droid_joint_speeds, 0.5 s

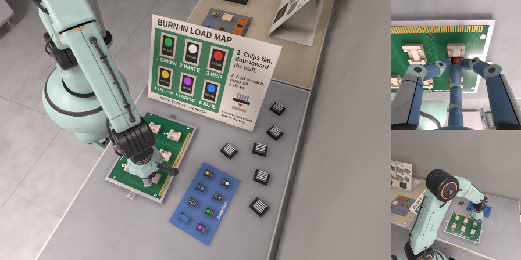R joints 37 19 115 4 43 85, 309 -264 60, -8 0 -100, -58 -82 5, 13, tips 0 -17 147, 15 9 147, 8 -4 131. Torso joints 253. Camera 548 -448 790, -18 44 -88, 95 31 -4

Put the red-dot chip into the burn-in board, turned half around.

[-0.01, 0.08, -0.01, -0.01, -0.03, 0.01, 1.00, 0.000, 0.000, 0.000, 0.000, 0.000, 0.000, 0.000, 0.000, 0.000, 0.000]
